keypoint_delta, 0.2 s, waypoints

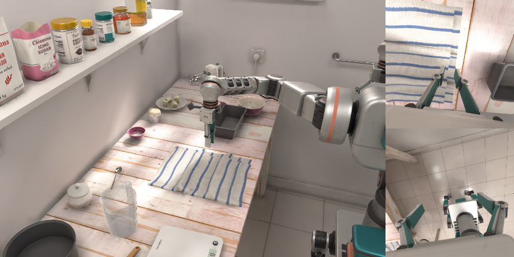R 823 724 1390, 0 100 0, 94 0 -34, 144. L 67 842 1272, 0 100 -1, 44 1 90, 28. Camera 1720, -1 52 85, 100 1 0

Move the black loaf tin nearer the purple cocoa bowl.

R500500500496500502504500499 L510471520516500505483500495
